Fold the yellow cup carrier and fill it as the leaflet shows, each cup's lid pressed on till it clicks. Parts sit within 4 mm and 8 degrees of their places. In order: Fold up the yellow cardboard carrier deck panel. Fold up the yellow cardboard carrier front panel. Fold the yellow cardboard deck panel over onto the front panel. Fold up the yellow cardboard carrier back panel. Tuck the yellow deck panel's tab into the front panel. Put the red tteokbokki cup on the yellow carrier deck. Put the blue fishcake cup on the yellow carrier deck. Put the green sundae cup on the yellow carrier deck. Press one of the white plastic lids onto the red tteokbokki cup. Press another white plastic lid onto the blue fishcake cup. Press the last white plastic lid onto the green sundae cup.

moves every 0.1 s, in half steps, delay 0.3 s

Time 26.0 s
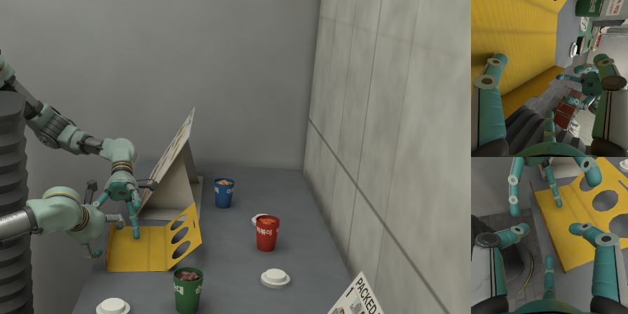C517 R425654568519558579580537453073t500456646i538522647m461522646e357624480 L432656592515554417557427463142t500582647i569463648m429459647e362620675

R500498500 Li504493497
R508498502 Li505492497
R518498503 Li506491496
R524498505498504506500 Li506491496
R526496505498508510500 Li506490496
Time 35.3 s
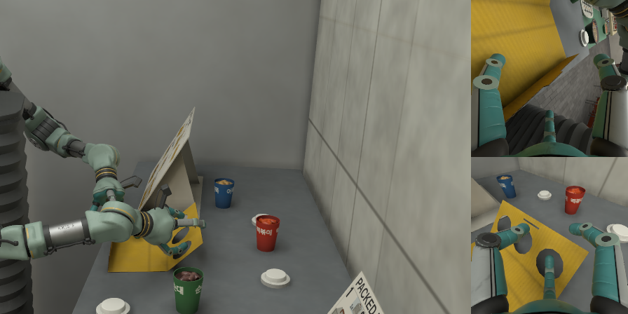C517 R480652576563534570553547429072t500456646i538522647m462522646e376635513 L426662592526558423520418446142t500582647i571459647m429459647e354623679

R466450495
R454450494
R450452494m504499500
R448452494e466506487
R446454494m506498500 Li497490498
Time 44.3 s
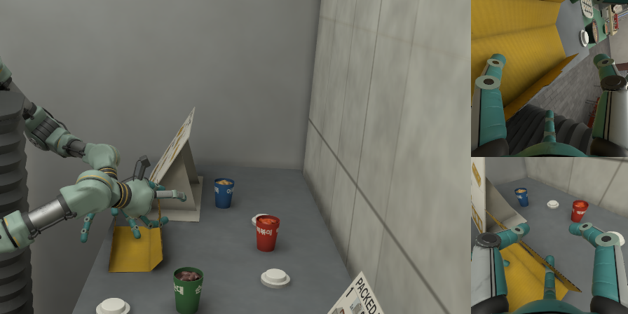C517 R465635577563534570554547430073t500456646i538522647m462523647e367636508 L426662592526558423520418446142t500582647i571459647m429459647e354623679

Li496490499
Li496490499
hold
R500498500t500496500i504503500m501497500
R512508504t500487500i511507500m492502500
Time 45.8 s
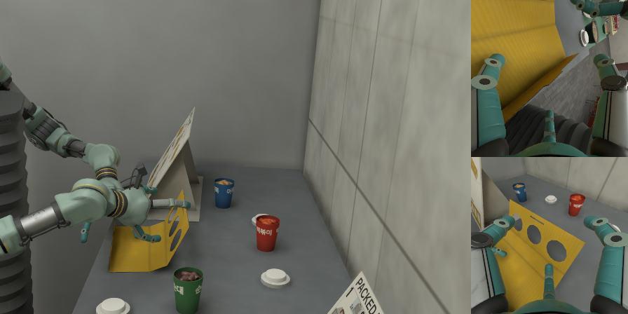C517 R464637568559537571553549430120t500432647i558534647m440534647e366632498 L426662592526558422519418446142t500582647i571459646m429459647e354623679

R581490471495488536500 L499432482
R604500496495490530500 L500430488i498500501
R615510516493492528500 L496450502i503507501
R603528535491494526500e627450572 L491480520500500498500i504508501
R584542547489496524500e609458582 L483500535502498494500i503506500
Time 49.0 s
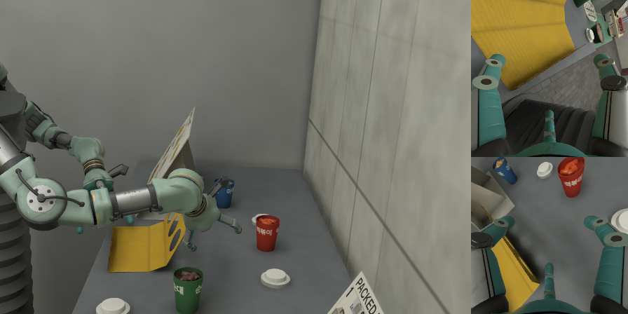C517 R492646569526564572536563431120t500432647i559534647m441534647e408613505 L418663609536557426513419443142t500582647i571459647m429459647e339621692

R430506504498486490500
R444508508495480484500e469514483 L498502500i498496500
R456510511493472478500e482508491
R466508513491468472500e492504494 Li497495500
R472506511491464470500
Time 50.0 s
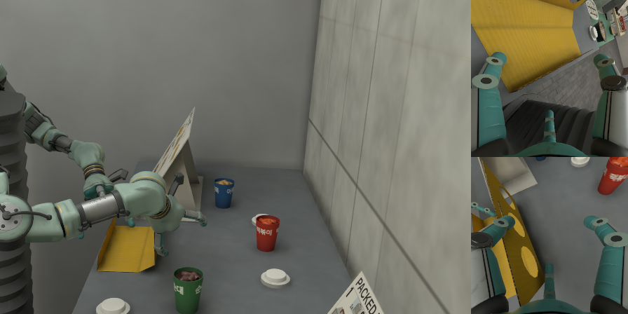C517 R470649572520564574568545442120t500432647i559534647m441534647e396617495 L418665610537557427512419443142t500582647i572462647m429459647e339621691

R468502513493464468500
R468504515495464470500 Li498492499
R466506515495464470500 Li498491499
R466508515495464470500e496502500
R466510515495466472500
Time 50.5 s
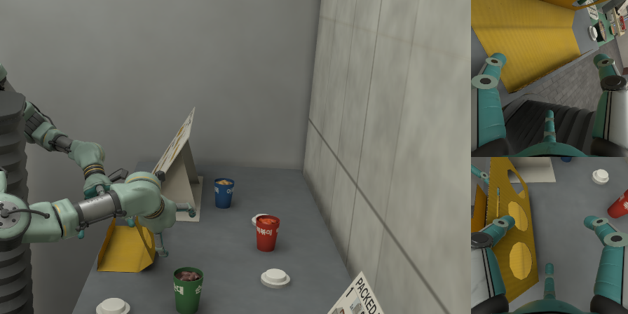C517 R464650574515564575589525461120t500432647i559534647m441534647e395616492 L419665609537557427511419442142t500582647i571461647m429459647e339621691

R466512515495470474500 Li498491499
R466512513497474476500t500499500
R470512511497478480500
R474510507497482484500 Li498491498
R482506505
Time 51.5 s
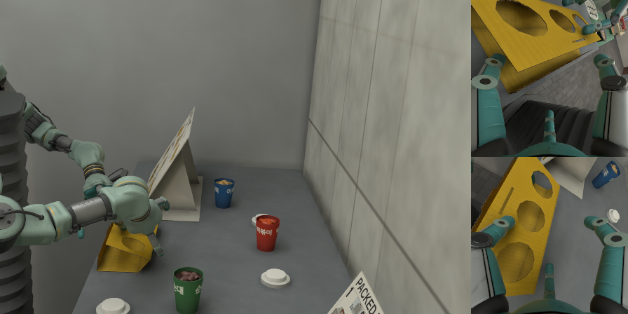C517 R453654578508564576600496493120t500432647i559534647m441534647e393617490 L419665609537557427511419442142t500582647i571460647m429459647e339621691

Lt500521488
Lt500525484
Lt500518487
hold
Lt500503497
hold
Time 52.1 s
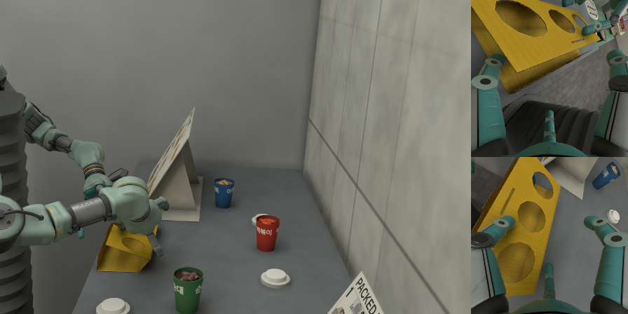C517 R453654578508564576600496493120t500432647i559534647m441534647e393617490 L419665609537557427511419442142t500604634i571459647m429459647e339621691

hold
hold
R488496508500500502500t500499499 L496506500
R479496517
R475498529
R477498539
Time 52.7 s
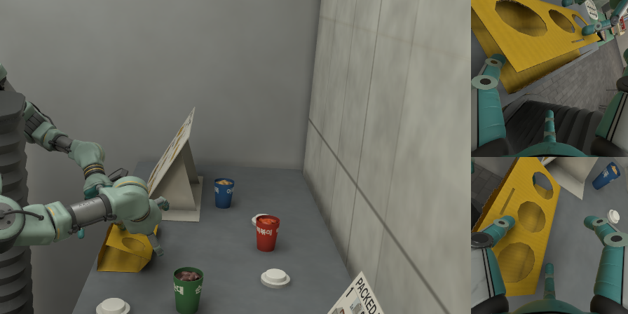C517 R453654579507564576600496493120t500432647i559534647m441534647e393617490 L419665609537557427511419442142t500609629i571459647m429459647e339621691

R482498549500500498500t500499500
R480498555500500496500
R478500555500500496500t500499501
R476498551500500496500e495522532
R473498543500500496500
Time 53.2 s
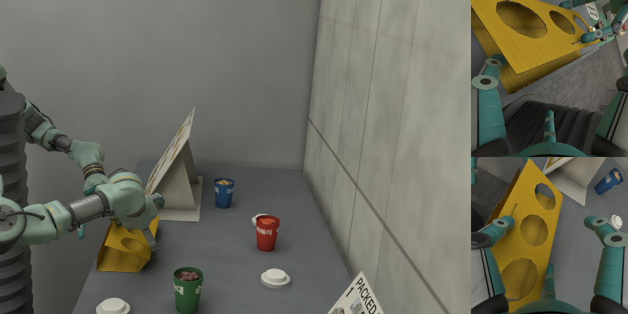C517 R449654586507564576600496494121t500432646i559534647m441535646e393619494 L419665609537557427511419442142t500609629i571459647m429459647e339621691

R473500537500500496500m501498500 L496506500
R477500527500500494500
R481500519502500494500m502497501
R482500511502500494500
R486502506t500501500m502496501
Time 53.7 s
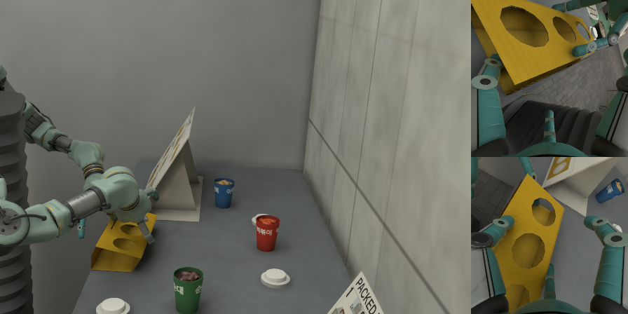C517 R444654595509564576600493494122t500431647i559534647m440536646e391623499 L419665610538557427511419442142t500609629i571459646m429459647e339622691

R490500504500502498500m502496501
R494500502
Rm502496501
hold
hold
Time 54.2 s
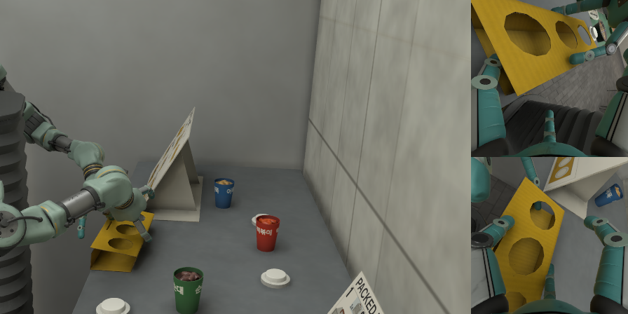C517 R442654597512564576599490493121t500432647i559534647m441535646e389624499 L419665610538557427511419442142t500609629i571459646m429459647e339622691

hold
Rt500501499m501496500
R496498502
R496498504502500498500 L496508498
R494498506m500497500
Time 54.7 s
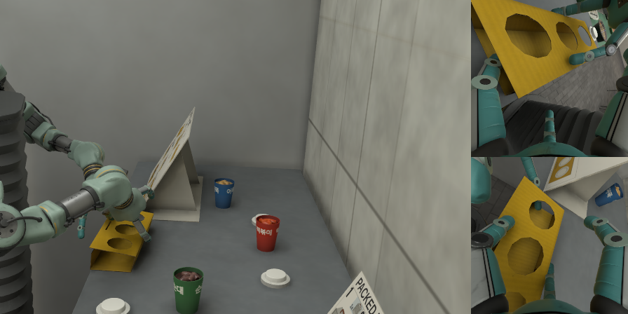C517 R442654597512564576599490493119t500432647i559534647m442534647e389624499 L419665610538557427511419442142t500609629i571459646m429459647e339622691

R492498510500500496500m499498501
R490496510500500496500
R490496512500500496500t500499501
R492496512502500496500m501499500
R492496512502500496500
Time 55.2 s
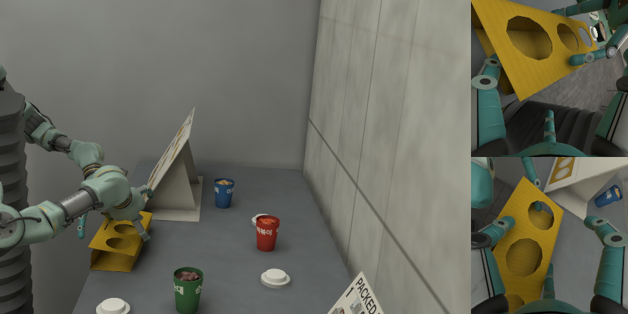C517 R441654598513563576599488494119t500433646i559534647m440533647e389624499 L419665609538557427510419442142t500609629i571459646m429459647e338622691

hold
hold
R498498502m502499500
hold
Rm502500501
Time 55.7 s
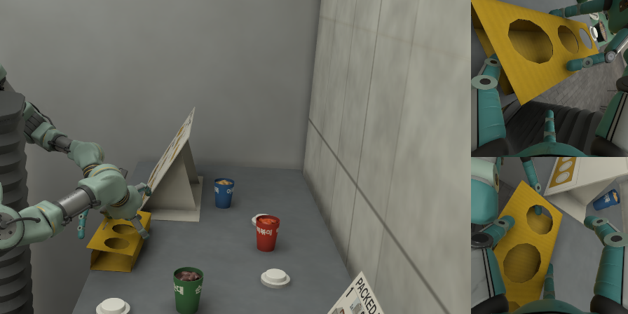C517 R440654600514563577599485494120t500432647i559534647m441533646e388625500 L419665609538557427510419442142t500609629i571459646m429459647e338622691

R498498500
hold
R498498500500500498500m501499500
hold
R496500500500500494500
R496500500500500492500m500499500
R494502500500502490500
R494502500500502490500
hold
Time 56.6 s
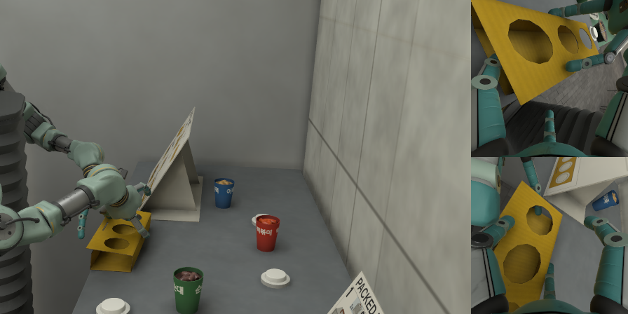C517 R440654600516562577598483494120t500432647i559534647m442534647e387625500 L419665609538557427510419442142t500609629i571459646m429459647e338622691

R498500500500500496500t500500499m499499500
hold
hold
hold
hold
hold
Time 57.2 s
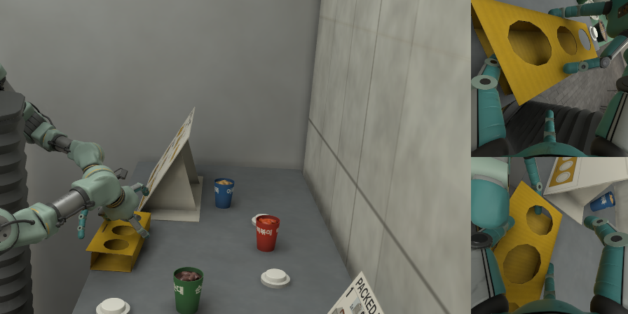C517 R439654600519562576597478493120t500432646i559534647m441534647e385626499 L419665609538557427510419442142t500609629i571459646m429459647e338622691

R500500498t500500501
Rm499500500
hold
Rt500501500
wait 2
L496496498
L496484500
L496476506
R498498500 L496474512
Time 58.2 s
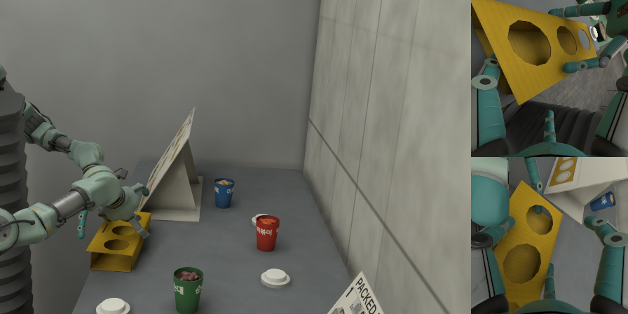C517 R439655600519562576597478493120t500432647i559534647m441534647e385626499 L419665609538557427511419442142t500609629i571459646m429459647e339622691

R496500500500500496500 L497476520
R492502500500500490500 L497478524
R492502500500500486500t500499500 L499480530
R492504500500500486500t500499500 L499480532
R494504500500500490500 L499472528
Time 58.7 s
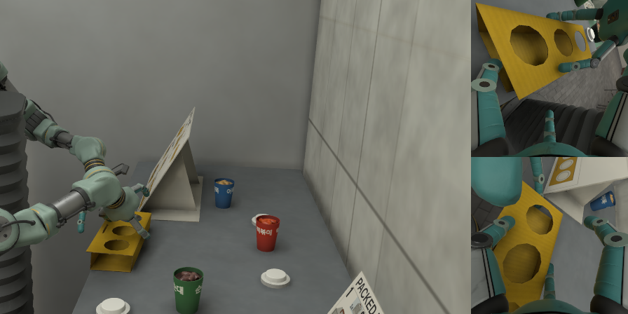C517 R440655600520561576597477493120t500433647i559534647m441534647e385626499 L418661612536557426513419443142t500609629i569450645m429459647e339619694

R496502500 L499464518
R502490500 L498470510
R506474500t500498500e508498506
R510454500m500499499
R510438500m501500500 L498496498
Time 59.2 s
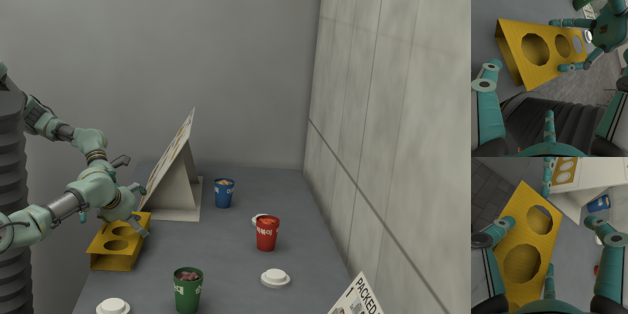C517 R439654600523560577596472494120t500433647i559534647m441534647e383627499 L418655617536557426513419443142t500609629i569450645m429459647e338616698

R506450500t500501500
Rt500501500
hold
hold
hold
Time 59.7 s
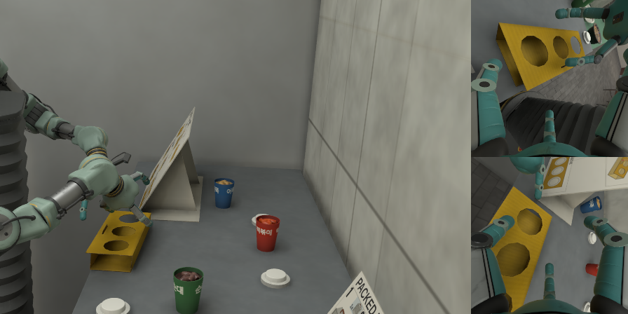C517 R441646600524560576595471493120t500432647i559534647m441534647e387625498 L418655617536557426513419443142t500609629i569450645m429459647e338615699

hold
hold
R498496500 L500498498
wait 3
R493480482 L496476498t500482513i499511502m504502500
R487460464 L496454498t500461518i492515502m511506500e504492508
R482436439 L490424498i492513501
R475418423 L486404498i492507500m509505500
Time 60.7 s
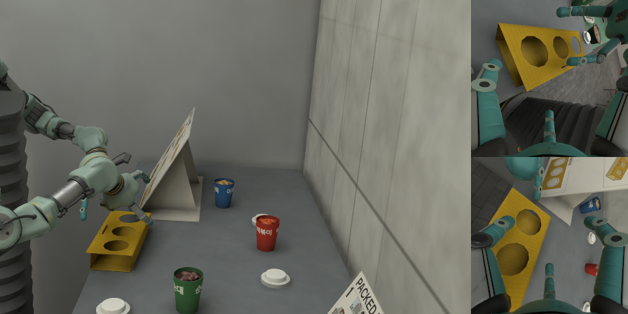C517 R441646600524560576595471494120t500432647i559534647m441534647e387625498 L419655617536557426513419443142t500609629i569450645m429459647e338615699

R473406409e495444414 L480386499t500492500i492505499m509505499
R471400405 L476380499t500496500i491505500m509505500
R471400407 L476382499t500497500i491505500m508505500
R473406413 L476392499t500496500i496502500m504502500
R478422429 L480410499t500493500i497502500m503502500
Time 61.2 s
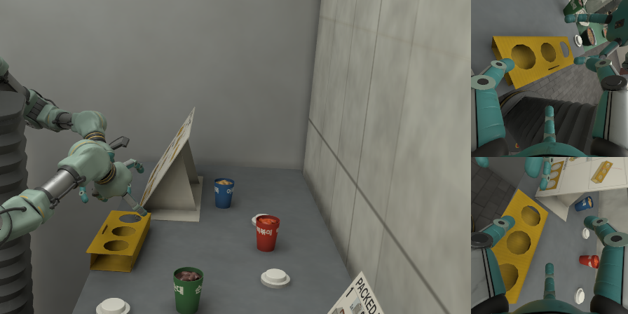C517 R437631586524560576595470493120t500432647i559534647m441534647e386615482 L416638617536557426513419443116t500569647i556467647m444468647e340609704

R482440445 L484430501t500491500
R489462468 L490458500t500494501i489507500m511507500
Lt500499500i499500500m501500500
L498492500t500496500i494504500m506503500
Lt500498500i505497500m495497500
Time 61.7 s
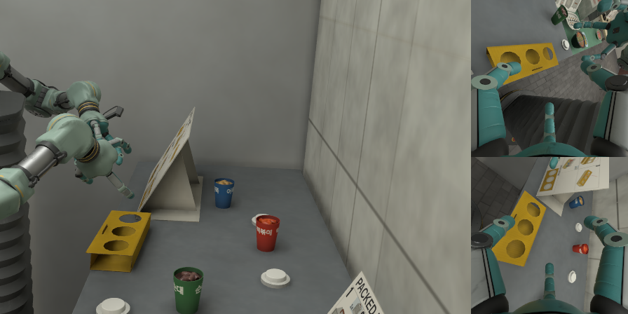C517 R432615570524560576595470493120t500432647i559534647m441534647e384601467 L412618617536557427513419443100t500560647i550471647m451472647e343603708

R496498500 Lt500499500
hold
hold
B503502502
B511509506
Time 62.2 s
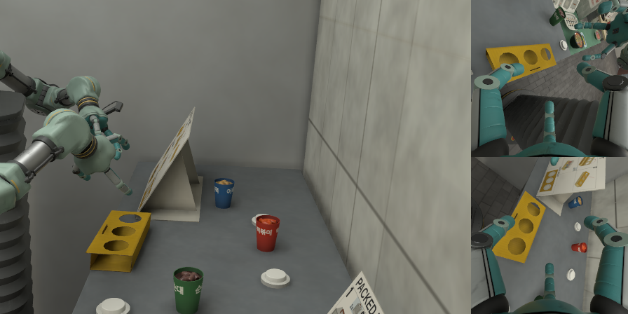C517 R432613569524560576595471493120t500432647i559534647m441534647e383601467 L412617617536557426513419443096t500557647i548472647m452472647e344603708

B522518512
B533528519
B541535524
B545538526
B546539526
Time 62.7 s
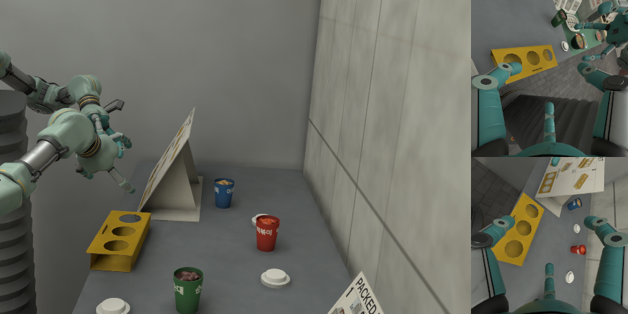C517 R436613576522560577595470496120t500432647i559534647m441534647e394601478 L415616624538558428514419443098t500557647i549472647m451472647e345602718

B543537525
B537531521
B528523516
B517514510
hold
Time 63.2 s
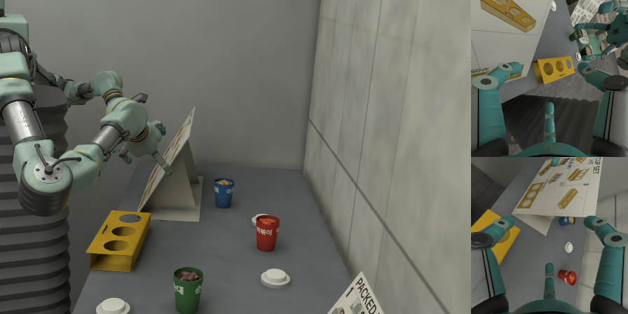C517 R453614615515560578596471505120t500432647i559534647m441534647e417601510 L428617661544557431519419445098t500557647i549472647m451472647e348603744

hold
hold
hold
hold
hold
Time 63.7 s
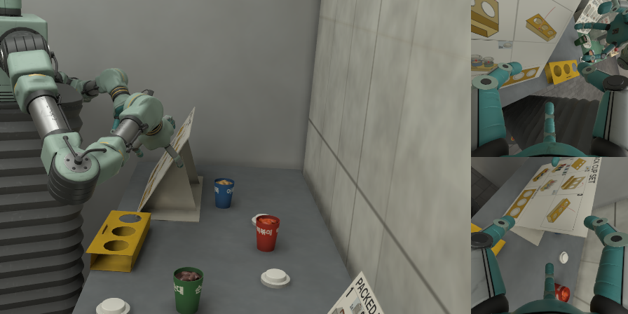C517 R455613624513560579595470507120t500432647i559534647m441534647e421600516 L429617669546557432520419445098t500557647i549472647m451472647e349603749

hold
R496496500
hold
hold
hold
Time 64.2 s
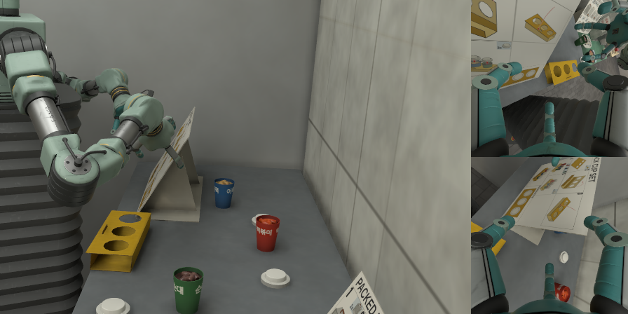C517 R456614624513560579595471507120t500432647i559534647m441534647e422601516 L430617669546557432521419446098t500557647i549472647m451472647e349603749

hold
hold
R506498497502506504500t500507500i495497500m506497500
R515500492505512511500t500506500i499499500m501499500
R532504485510520517500t500509501i488493501m512493501
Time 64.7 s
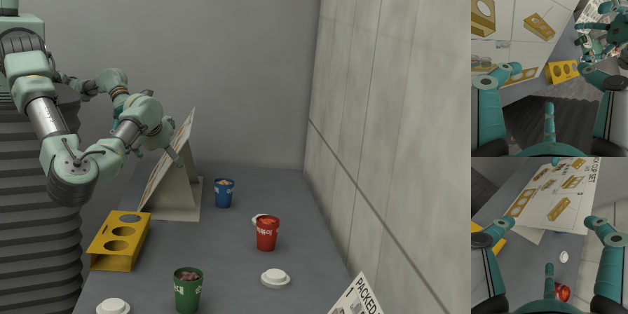C517 R456613624513560579595471507120t500432647i559534647m441534647e422601516 L430617669546557432521419445098t500557647i549472647m451472647e349603749

R544508481514528524500t500499500i498499500m503498500
R555510476515532528500t500500499i497498500m504498500
R559512474515534530500t500500499i498499499m501499499
R563514473515536530500t500503500
R563516475515536530500t500504501m501499500
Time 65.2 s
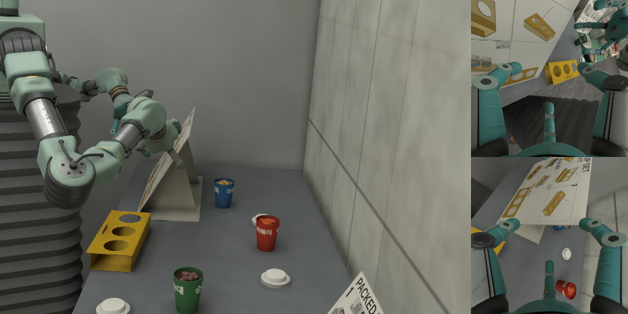C517 R462614622516557580598481494104t500439647i551530647m449529647e419603516 L430617669546557432520419445098t500557647i549472647m451472647e349603749

R561516474515536530500t500512500i487492499m514492499e486532521
R557514476515536530500t500502500i500500501m500500501
R549514479515536530500i502501500m498501500
R540512482515536530500
R534510484515536530500
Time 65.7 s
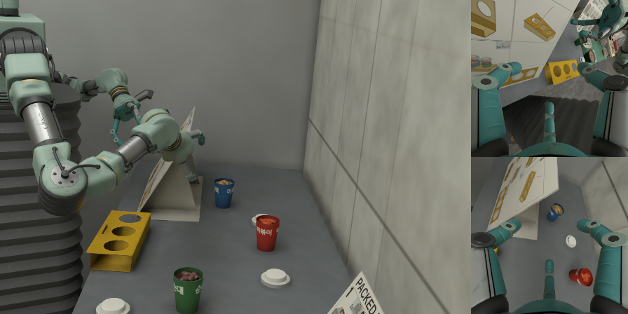C517 R475618616525552582595505468087t500447647i544525646m456525646e415609519 L430617669546557432521419445098t500557647i549472647m451472647e349603749

R532508485515536530500
R532510485515536530500
R532510487515536530500
R532510487515536528500
R532510487515536528500e494530534
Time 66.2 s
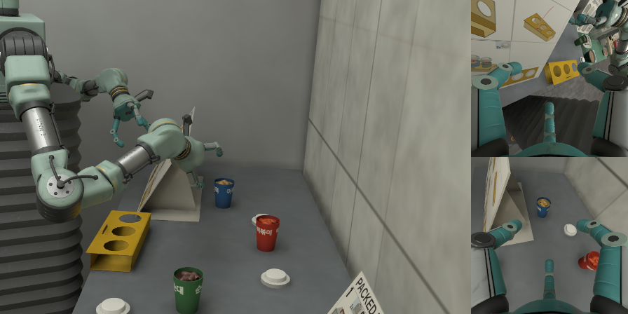C517 R484620612534550580580529447097t500443647i549528647m451528647e413614523 L430617669546557432521419445098t500557647i549472647m451472647e349603749

R532510487517536530500e496530536
R530510487517536530500e500526536
R532510487517536530500e502522534
R532510487515534530500e504520535
R532510487515534530500
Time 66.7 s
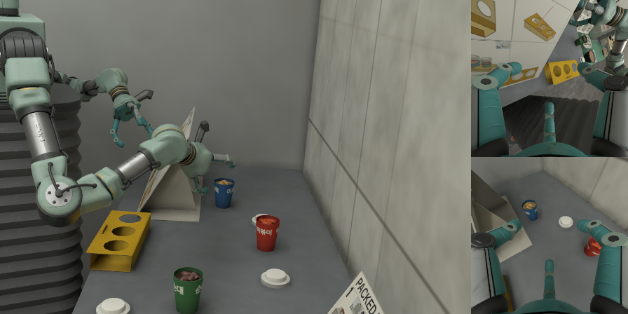C517 R492623609543549575555551435097t500443647i549528646m451528647e411620529 L430617669546557432521419445098t500557647i549472647m451472647e349603749

R532510487515536530500
R532512485515536530500
R534512486515536530500
R542516482515536530500
R550522479515536530500
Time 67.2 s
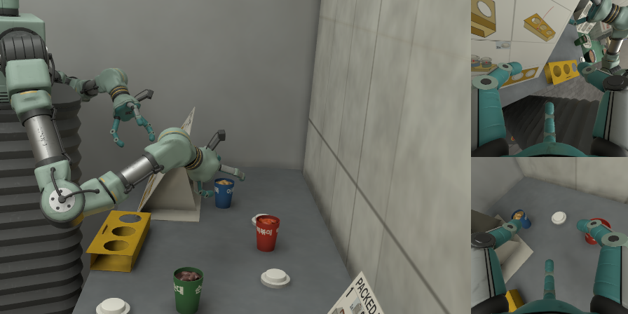C517 R499626606551551569525568431097t500443647i549528646m451528647e412624536 L430617669546557432521419445098t500557647i549472647m451472647e349603749

R559526476515536530500
R563528475515536530500
R563530475515536530500
R563530475515534530500
R559530476515534530500e542486523
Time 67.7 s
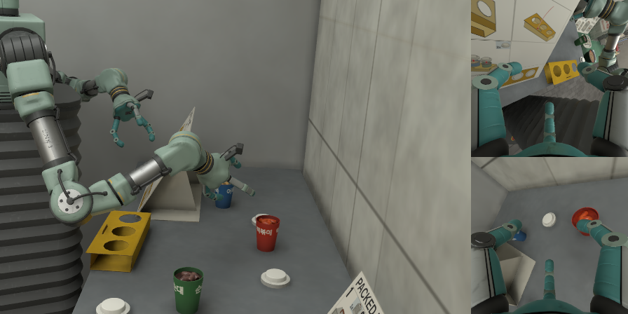C517 R510631602556556561491578438097t500443647i549528646m451528647e417625543 L430617669546557432521419445098t500557647i549472647m451472647e349603749

R552528479513532528500e541480512
R542522482512526521500e536480504
R530514487508520515500e526482503
R515506492505512509500e518490502
R506500497502506504500
